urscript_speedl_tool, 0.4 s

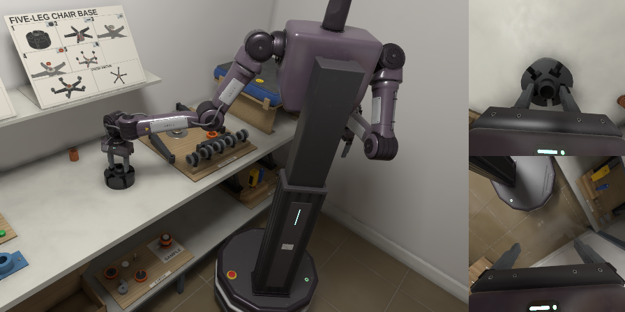R 600 852 1346, 0 100 0, -28 0 96, 110. L -343 888 1085, 0 100 0, -97 0 25, 51. Base. Camera 961, 8 58 81, 99 -13 0

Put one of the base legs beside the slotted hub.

speedl(in_tool([0.001, 0.000, 0.000, 0.00, 0.00, 0.00]), a=5) # right
rq_move(0) # right
speedl(in_tool([-0.103, -0.065, -0.054, -0.08, 0.15, 0.15]), a=5) # left
rq_move(150) # left
set_base([0.000, 0.000, 0.000])
